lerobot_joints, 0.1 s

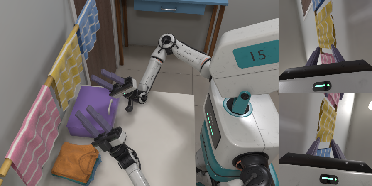R joints 95 49 -122 109 -68 -86 33, 582 -204 307, 65 17 74, -76 12 64, 50. L joints 62 23 -73 90 -90 -50 33, 616 0 323, 57 -36 74, 76 -12 -64, 50. Torso joints 208. Base. Camera 431 574 1054, -1 -67 -74, -100 3 0
{"right_j1.pos": 95.0, "right_j2.pos": 49.4, "right_j3.pos": -122.4, "right_j4.pos": 108.8, "right_j5.pos": -67.5, "right_j6.pos": -86.1, "right_j7.pos": 33.0, "right_grip.pos": 39, "left_j1.pos": 61.8, "left_j2.pos": 23.4, "left_j3.pos": -73.2, "left_j4.pos": 89.8, "left_j5.pos": -90.3, "left_j6.pos": -50.5, "left_j7.pos": 32.7, "left_grip.pos": 39, "t1.pos": 207.8, "forward.pos": 0.0, "left.pos": 0.0, "turn_left.pos": 0.0}

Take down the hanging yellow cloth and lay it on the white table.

{"right_j1.pos": 95.6, "right_j2.pos": 49.9, "right_j3.pos": -122.1, "right_j4.pos": 109.7, "right_j5.pos": -66.3, "right_j6.pos": -85.2, "right_j7.pos": 32.7, "right_grip.pos": 39, "left_j1.pos": 61.9, "left_j2.pos": 23.3, "left_j3.pos": -73.2, "left_j4.pos": 89.4, "left_j5.pos": -90.4, "left_j6.pos": -50.4, "left_j7.pos": 33.0, "left_grip.pos": 39, "t1.pos": 207.9, "forward.pos": 0.0, "left.pos": 0.0, "turn_left.pos": 0.0}
